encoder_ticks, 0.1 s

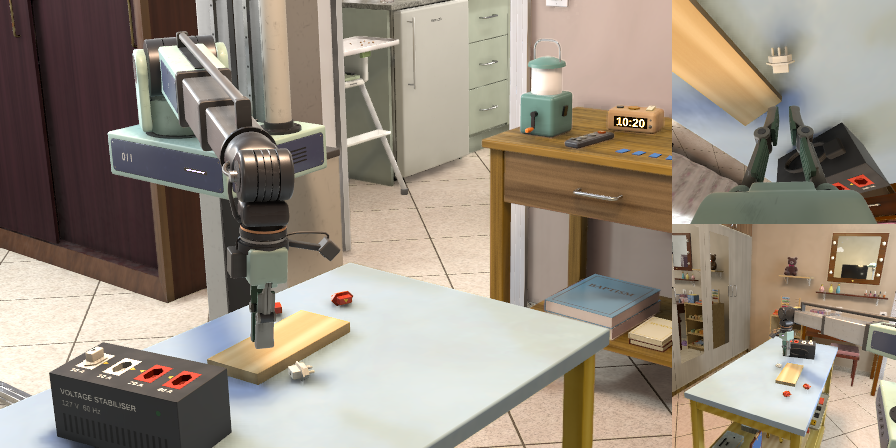R joints -56 88 182 175 -4 -90 -92, 515 665 79, 4 -5 -100, 52 85 -2, 13. Torso joints 638. Base. Camera 1514 1700 686, -71 -63 -30, -66 75 -4
1410,3054,182,175,2005,1028,999,13,638,0,0,2048

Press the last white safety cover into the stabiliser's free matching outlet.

1403,3036,178,171,2044,1060,965,13,638,0,0,2048
